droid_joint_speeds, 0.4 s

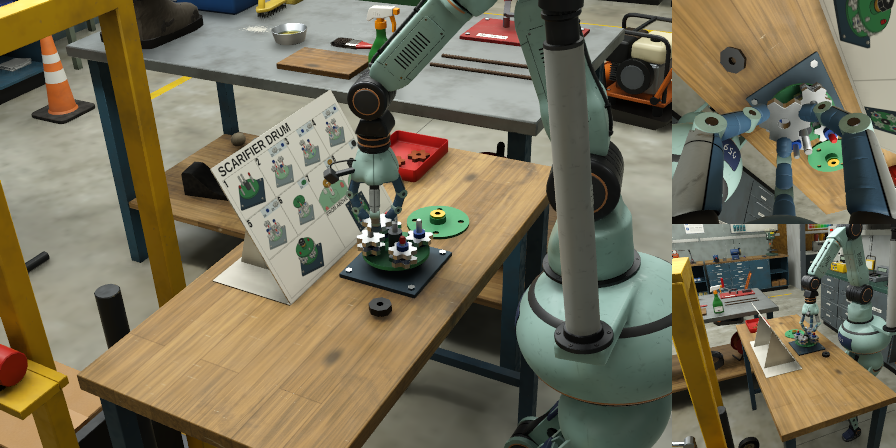R joints -11 4 127 -1 41 76, 341 73 147, 1 1 -100, 44 -90 -1, 35, tips 0 -25 146, 22 13 146, -22 13 145. Torso joints 278. Base. Camera -364 1314 975, 47 -73 -50, -86 -51 -7

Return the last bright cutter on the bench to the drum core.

[0.56, -0.27, 0.22, 0.11, 0.05, -0.73, 0.86, 0.000, 0.000, 0.000, 0.000, 0.000, 0.000, 0.000, 0.000, 0.000, 0.000, 0.000, 0.000, 0.000]
